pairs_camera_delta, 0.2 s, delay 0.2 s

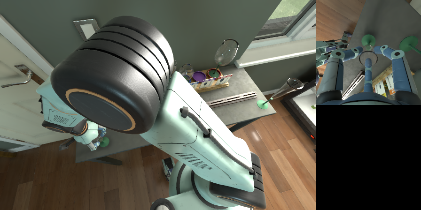R -288 158 604, 0 47 88, -23 -86 46, 31, tips 0 -23 146, 21 11 146, -20 12 146. Base. Head -14 62. Camera 717, 0 -47 -88

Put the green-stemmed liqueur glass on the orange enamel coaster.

position x=+4 y=-68 z=-50 rotation rx=+0.0 ry=+0.0 rz=+0.0 grip=-15 thumb thumb_x=+0 thumb_y=+13 thumb_z=-6 index index_x=-16 index_y=-9 index_z=-7 middle middle_x=+15 middle_y=-9 middle_z=-7 | base forward=+0 left=+0 turn_left=+0.0 | head pan=+0.1 tilt=+0.0
